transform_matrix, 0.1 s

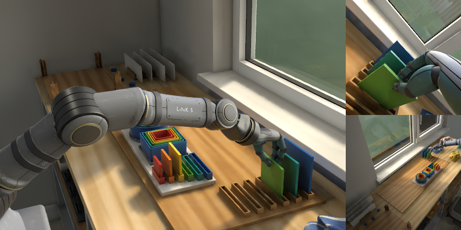R 703 -20 103, 24 0 -97, 97 -1 24, 2, tips 13 31 104, 18 46 105, 4 46 106. Base. Camera 138 -840 651, 33 86 -39, 93 -37 -4
matrix: 0.009 0.970 0.243 0.703 1.000 -0.010 0.003 -0.020 0.006 0.243 -0.970 0.103; gripper: 0.002; thumb: 0.013 0.031 0.104; index: 0.018 0.046 0.105; middle: 0.004 0.046 0.106
base: 0.000 0.000 0.000

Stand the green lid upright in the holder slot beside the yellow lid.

matrix: 0.009 0.970 0.242 0.694 1.000 -0.009 0.000 -0.011 0.002 0.242 -0.970 0.128; gripper: 0.000; thumb: 0.014 0.045 0.100; index: 0.017 0.036 0.102; middle: 0.004 0.040 0.103
